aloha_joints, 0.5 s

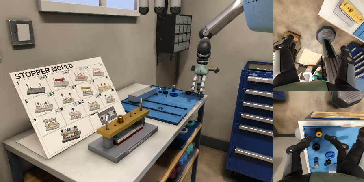R joints 90 113 -135 106 -46 -8 5, 167 -571 56, 2 6 -100, 28 96 6, 31, tips 0 -25 145, 23 102 129, 0 24 146, -23 103 129. L joints 151 49 -126 136 -74 36 -101, 372 239 446, 0 0 -100, 0 -100 0, 126, tips 0 76 145, 23 -74 147, 0 -74 147, -23 -74 147. Torso joints 928. Base. Camera 355 640 418, 15 -94 -31, -99 -15 1
[2.636, 0.861, -2.196, 2.366, -1.286, 0.621, -1.760, 1.00, 0.000, 0.076, 0.145, 0.023, -0.074, 0.147, 0.000, -0.074, 0.147, -0.023, -0.074, 0.147, 1.573, 1.968, -2.349, 1.851, -0.806, -0.138, 0.091, 0.25, 0.000, -0.025, 0.145, 0.023, 0.102, 0.129, 0.000, 0.024, 0.146, -0.023, 0.103, 0.129, 0.928, 0.000, 0.000, 0.000]

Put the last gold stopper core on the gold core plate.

[2.635, 0.863, -2.196, 2.369, -1.285, 0.618, -1.758, 1.00, 0.000, 0.076, 0.145, 0.023, -0.074, 0.147, 0.000, -0.074, 0.147, -0.023, -0.074, 0.147, 1.442, 1.835, -2.406, 1.807, -0.608, -0.103, 0.159, 0.25, 0.000, -0.026, 0.145, 0.023, 0.102, 0.130, 0.000, 0.023, 0.146, -0.023, 0.103, 0.129, 0.929, 0.000, 0.000, 0.000]
